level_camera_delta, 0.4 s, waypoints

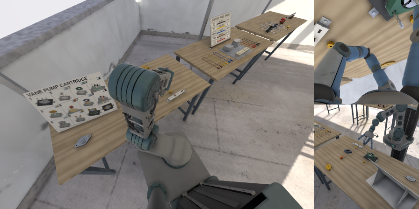R 1 580 519, -10 87 48, -58 -45 68, 1, tips 0 -10 157, 105 0 152, 0 10 157, -102 0 154. Base. Camera 718, 0 83 56, 100 0 0

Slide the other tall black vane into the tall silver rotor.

R397499459449500491499t500505497i497500502m500491495r505500502 B500500500
